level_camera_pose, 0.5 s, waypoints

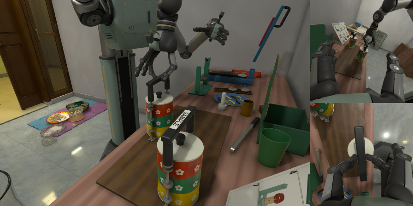R 11 163 582, -15 98 -13, -87 -7 49, 14, tips 0 -17 144, 23 78 145, 0 15 146, -23 78 145. L 267 46 894, -43 7 -90, -87 -28 40, 126, tips 0 76 145, 23 -74 147, 0 -74 147, -23 -74 147. Camera 1107, -1 41 91, 100 2 0
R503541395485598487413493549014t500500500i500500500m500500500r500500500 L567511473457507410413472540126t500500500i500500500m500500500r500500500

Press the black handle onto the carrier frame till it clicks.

R503543395484598487413493549000t500524488m500463478 L567511473457507410412472540126
